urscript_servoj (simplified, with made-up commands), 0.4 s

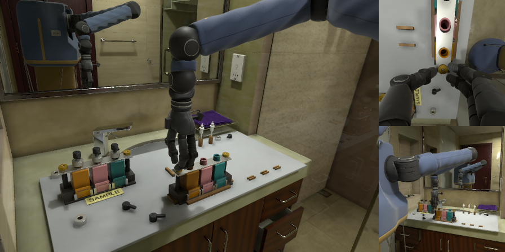R joints 108 40 -118 113 -69 6 -9, 704 -217 953, 0 0 -100, -99 17 0, 22, tips 0 -22 176, 15 22 178, -15 21 177. Torso joints 733. Base. Camera 192 242 1348, 67 -65 -37, -68 -73 6
servoj([1.8815, 0.6912, -2.0673, 1.9644, -1.2121, 0.1055, -0.1650])
rq_move(219)
set_thumb([0.000, -0.022, 0.176])
set_index([0.015, 0.022, 0.178])
set_middle([-0.015, 0.021, 0.177])
set_torso([0.733])
set_base([0.000, 0.000, 0.0000])

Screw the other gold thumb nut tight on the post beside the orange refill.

servoj([1.8957, 0.6867, -2.0816, 1.9656, -1.2014, 0.1149, -0.4771])
rq_move(213)
set_thumb([0.000, -0.024, 0.176])
set_index([0.015, 0.023, 0.179])
set_middle([-0.015, 0.024, 0.178])
set_base([0.000, 0.000, 0.0001])
